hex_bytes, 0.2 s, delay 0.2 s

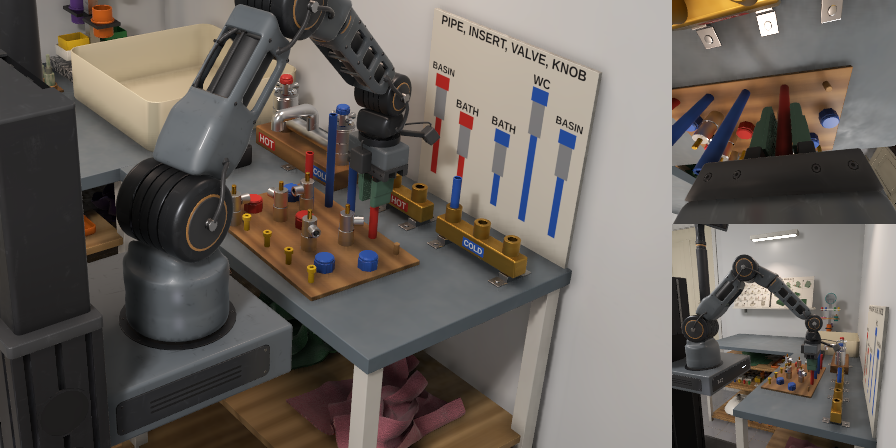R 105 816 1591, 0 100 1, 62 1 -78, 18. Base. Camera 1667, 2 48 88, 100 -5 0

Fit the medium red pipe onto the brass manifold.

7FE8027E8800800800FF8800800800
